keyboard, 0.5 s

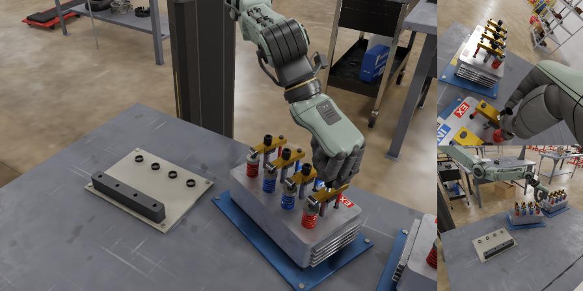R 205 494 544, 2 100 -3, 63 -3 -78, 3, tips 20 41 149, 21 72 150, 8 54 75, -13 52 67. Base. Camera 703, 0 61 79, 100 1 0

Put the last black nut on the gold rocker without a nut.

> f8 j1 x3
